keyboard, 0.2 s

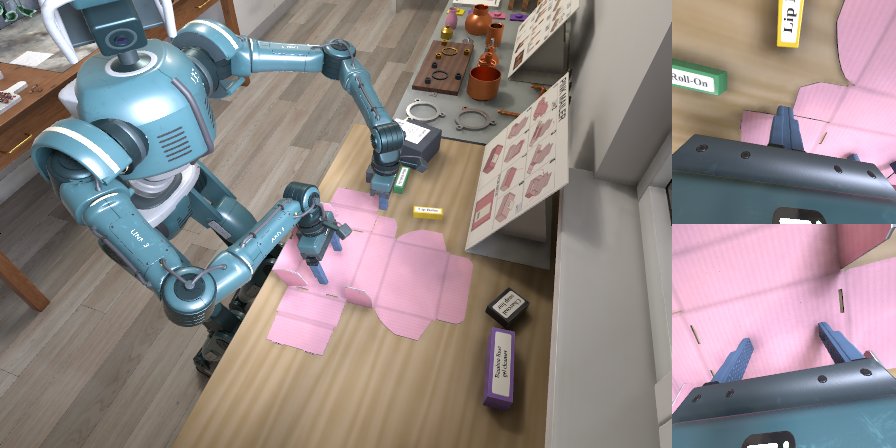R -59 846 645, 22 97 -8, -32 0 -95, 92. L 81 830 817, -1 100 -2, -31 -2 -95, 0. Base. Camera 862, -4 74 67, 100 5 0

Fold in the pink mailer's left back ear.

R> l1 L> d3 f18 i1
